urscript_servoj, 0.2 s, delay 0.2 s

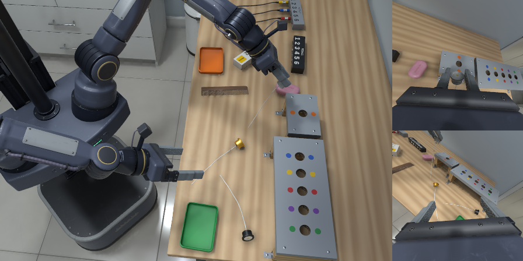R joints -27 40 4 94 69 15 50, 532 167 210, 40 77 -49, 89 -20 42, 110. L joints 88 34 78 88 108 -37 50, 525 575 206, 68 28 -68, 61 -74 30, 34. Torso joints 434. Camera 849 -81 992, -40 36 -84, 68 73 -2
servoj([-0.4760, 0.6983, 0.0768, 1.6449, 1.2101, 0.2581, 0.8703]) # right
rq_move(0) # right
servoj([1.5426, 0.5891, 1.3605, 1.5441, 1.8825, -0.6492, 0.8789]) # left
rq_move(176) # left
set_torso([0.434])

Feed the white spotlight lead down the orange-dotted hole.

servoj([-0.4908, 0.9312, 0.2636, 1.3895, 1.3396, 0.1044, 0.7937]) # right
rq_move(132) # right
servoj([1.6609, 0.6861, 1.5722, 1.5151, 1.9270, -0.5318, 0.5307]) # left
rq_move(190) # left
